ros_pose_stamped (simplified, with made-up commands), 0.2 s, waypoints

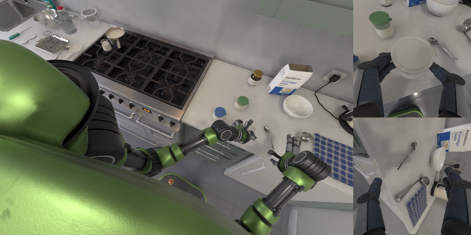R 516 -301 117, 76 0 -65, 65 0 76, 126, tips 0 -75 146, 12 74 147, -12 74 147. L 553 -121 93, 76 -21 -62, -26 -97 1, 54, tips 0 35 145, 12 -35 147, -12 -37 147. Camera 88 32 824, 40 24 -89, 52 -86 0
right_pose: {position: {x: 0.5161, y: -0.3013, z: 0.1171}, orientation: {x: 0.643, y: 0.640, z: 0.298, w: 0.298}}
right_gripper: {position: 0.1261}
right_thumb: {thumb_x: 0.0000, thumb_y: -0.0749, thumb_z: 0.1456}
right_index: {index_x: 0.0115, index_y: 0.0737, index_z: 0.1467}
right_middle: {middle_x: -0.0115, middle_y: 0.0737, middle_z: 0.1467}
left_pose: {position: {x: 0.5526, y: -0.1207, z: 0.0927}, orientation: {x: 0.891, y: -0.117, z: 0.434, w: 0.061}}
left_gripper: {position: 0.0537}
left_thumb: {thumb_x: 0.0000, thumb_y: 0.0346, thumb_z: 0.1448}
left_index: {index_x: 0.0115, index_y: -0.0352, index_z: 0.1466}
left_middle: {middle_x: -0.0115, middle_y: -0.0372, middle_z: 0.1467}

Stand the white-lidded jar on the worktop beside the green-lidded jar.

right_pose: {position: {x: 0.5161, y: -0.3010, z: 0.1171}, orientation: {x: 0.643, y: 0.640, z: 0.298, w: 0.298}}
right_index: {index_x: 0.0115, index_y: 0.0736, index_z: 0.1468}
right_middle: {middle_x: -0.0115, middle_y: 0.0736, middle_z: 0.1468}
left_pose: {position: {x: 0.5885, y: -0.0874, z: 0.1279}, orientation: {x: 0.884, y: -0.163, z: 0.431, w: 0.081}}
left_gripper: {position: 0.0388}
left_thumb: {thumb_x: 0.0000, thumb_y: 0.0166, thumb_z: 0.1411}
left_index: {index_x: 0.0115, index_y: -0.0210, index_z: 0.1436}
left_middle: {middle_x: -0.0115, middle_y: -0.0220, middle_z: 0.1445}
